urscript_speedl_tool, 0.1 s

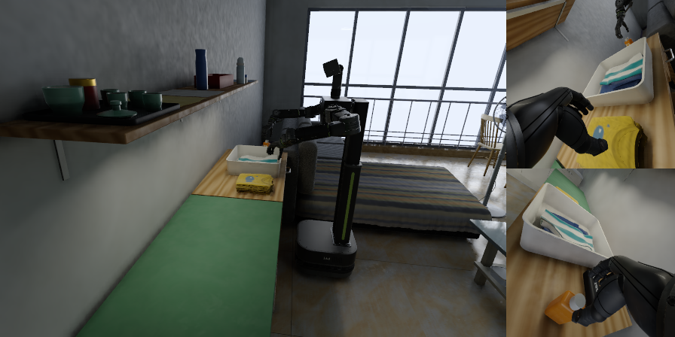R 137 564 2301, -4 100 -5, -66 -7 -75, 60, tips 12 3 104, 18 75 105, 3 76 105, -11 76 102, -23 77 91. L 141 498 1564, -15 97 20, 57 25 -78, 52, tips 12 -7 104, 18 -72 105, 3 -72 105, -11 -71 102, -24 -74 91. Base. Camera 1500, 1 35 94, 100 -2 0

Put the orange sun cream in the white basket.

speedl(in_tool([-0.004, 0.002, -0.001, 0.00, 0.00, 0.00]), a=5) # right
rq_move(66) # right
set_thumb([0.000, 0.000, 0.000]) # right
set_index([0.000, 0.000, 0.000]) # right
set_middle([0.000, 0.000, 0.000]) # right
set_ring([0.000, 0.000, 0.000]) # right
set_little([0.000, 0.000, 0.000]) # right
speedl(in_tool([0.000, 0.000, 0.000, 0.00, 0.00, 0.00]), a=5) # left
rq_move(88) # left
set_thumb([0.000, 0.000, 0.000]) # left
set_index([0.000, 0.000, 0.000]) # left
set_middle([0.000, 0.000, 0.000]) # left
set_ring([0.000, 0.000, 0.000]) # left
set_little([0.000, 0.000, 0.000]) # left
set_base([0.000, 0.000, 0.00])
